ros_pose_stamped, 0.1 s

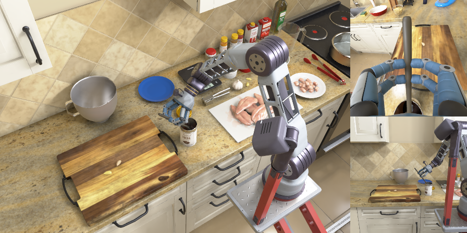R 681 291 206, -18 79 -59, 98 15 -10, 5, tips 18 -11 128, 18 10 129, -18 10 128, -18 -11 128. Base. Camera -145 748 1339, 56 -33 -76, -52 -85 -2
pose: {position: {x: 0.6805, y: 0.2911, z: 0.2065}, orientation: {x: -0.598, y: -0.661, z: -0.259, w: 0.372}}
gripper: {position: 0.0049}
thumb: {thumb_x: 0.0184, thumb_y: -0.0109, thumb_z: 0.1282}
index: {index_x: 0.0184, index_y: 0.0099, index_z: 0.1287}
middle: {middle_x: -0.0184, middle_y: 0.0098, middle_z: 0.1285}
ring: {ring_x: -0.0184, ring_y: -0.0112, ring_z: 0.1282}
base: {forward: 0.0000, left: 0.0000, turn_left: 0.000}

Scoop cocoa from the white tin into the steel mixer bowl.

pose: {position: {x: 0.6804, y: 0.3089, z: 0.2052}, orientation: {x: -0.621, y: -0.676, z: -0.215, w: 0.332}}
gripper: {position: 0.0000}
thumb: {thumb_x: 0.0184, thumb_y: 0.0059, thumb_z: 0.1153}
index: {index_x: 0.0184, index_y: -0.0171, index_z: 0.1079}
middle: {middle_x: -0.0184, middle_y: -0.0163, middle_z: 0.1093}
ring: {ring_x: -0.0184, ring_y: 0.0148, ring_z: 0.1092}
